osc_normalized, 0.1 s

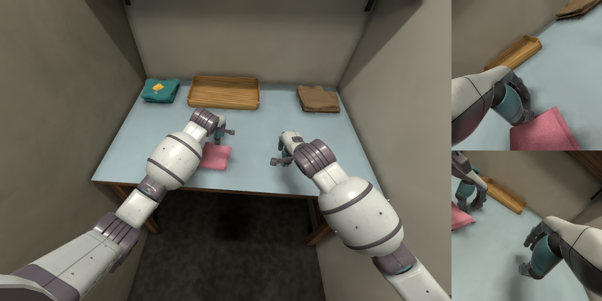R 624 -181 903, 21 0 -98, 98 0 21, 45, tips 21 25 153, 30 91 154, 6 91 155. L 768 86 826, 6 -1 -100, -99 10 -7, 32, tips 22 -32 153, 30 -84 154, 6 -84 154. Base. Camera 125 6 1528, 63 5 -78, 8 -100 0

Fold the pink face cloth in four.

[0.000, 0.000, 0.000, 0.000, 0.000, 0.000, 0.23, 0.000, 0.000, 0.000, 0.000, 0.000, 0.000, 0.000, 0.000, 0.000, -0.010, 0.000, 0.001, 0.000, 0.000, 0.000, 0.46, 0.000, 0.000, 0.000, 0.000, 0.000, 0.000, 0.000, 0.000, 0.000, 0.000, 0.000, 0.000]
